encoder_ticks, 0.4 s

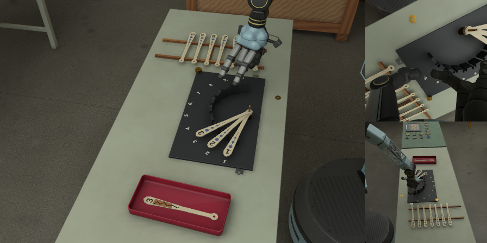R joints 47 25 22 124 0 30 -71, 550 -213 87, 11 12 -99, 70 69 16, 19, tips 0 -22 158, 30 124 157, 0 20 160, -30 125 157. Torso joints 507. Camera 855 937 1008, -3 -70 -71, -100 8 -4
2578,2336,2295,3461,2043,2384,1239,19,0,-22,158,30,124,157,0,20,160,-30,125,157,507

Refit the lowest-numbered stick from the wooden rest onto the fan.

2597,2339,2191,3464,2090,2345,1392,19,0,-23,158,30,124,157,0,20,160,-30,125,157,507
